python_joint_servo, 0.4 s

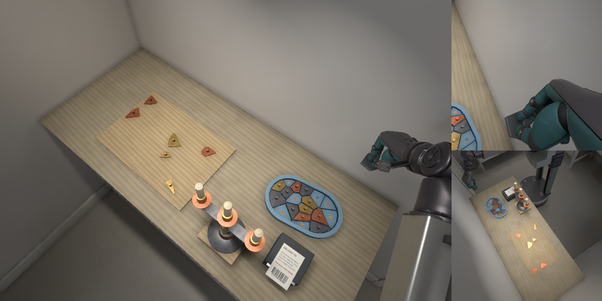R joints -25 107 284 11 -71 -17, 785 396 362, 1 0 -100, 74 67 1, 5, tips 15 36 122, 24 54 121, 6 59 123, -8 30 72, -17 31 65. Torso joints 695. Base. Camera 285 423 971, 33 36 -87, 74 -67 1
arm.servo_j([-0.435, 1.872, 0.284, 0.189, -1.244, -0.299])
arm.gripper.move(0.005)
arm.move_thumb(0.015, 0.036, 0.122)
arm.move_index(0.024, 0.054, 0.121)
arm.move_middle(0.006, 0.059, 0.123)
arm.move_ring(-0.008, 0.030, 0.072)
arm.move_little(-0.017, 0.031, 0.065)
torso.move(0.695)
base.move(0.000, 0.000, 0.000)

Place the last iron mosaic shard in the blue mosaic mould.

arm.servo_j([-0.444, 1.859, 0.285, 0.156, -1.222, -0.250])
arm.gripper.move(0.000)
arm.move_thumb(0.016, 0.040, 0.121)
arm.move_index(0.023, 0.054, 0.121)
arm.move_middle(0.006, 0.056, 0.122)
